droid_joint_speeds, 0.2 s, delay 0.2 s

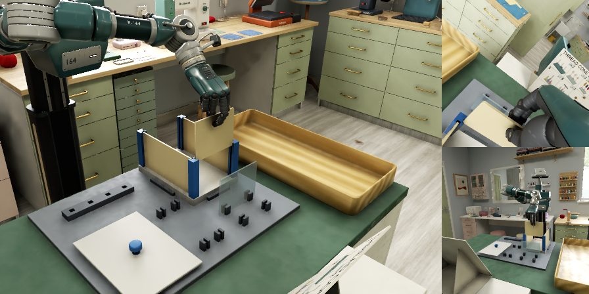R joints 108 17 -107 93 67 -73 88, 607 50 227, 3 -1 -100, 99 -10 3, 0, tips 15 39 124, 23 54 125, 7 54 125, -10 43 56, -22 42 51. Torso joints 718. Base. Camera 1194 -665 650, -55 69 -47, 77 63 3

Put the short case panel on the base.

[-0.18, -0.05, -0.15, 0.00, -0.23, 0.12, 0.19, 1.00, 0.000, 0.000, 0.000, 0.000, 0.000, 0.000, 0.000, 0.000, 0.000, 0.000, 0.000, 0.000, 0.000, 0.000, 0.000, 0.000, 0.000, 0.000, 0.00]
